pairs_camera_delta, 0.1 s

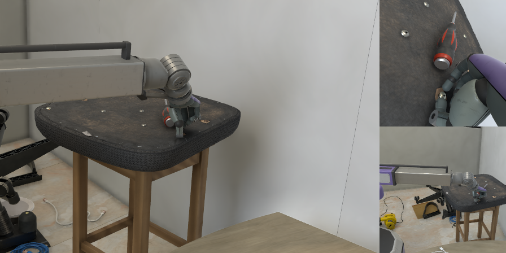R -21 23 1609, 12 94 33, 8 -34 94, 1, tips 18 33 104, 18 63 104, 7 37 87, -8 32 78, -18 33 70. Camera 783, 7 -93 -35

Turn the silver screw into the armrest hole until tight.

position x=+0 y=+2 z=+0 rotation rx=-0.1 ry=+0.5 rz=+0.2 grip=-1 thumb thumb_x=+0 thumb_y=+4 thumb_z=+0 index index_x=+1 index_y=-5 index_z=-1 middle middle_x=+0 middle_y=+0 middle_z=+0 ring ring_x=+0 ring_y=+0 ring_z=+0 little little_x=+0 little_y=+0 little_z=+1
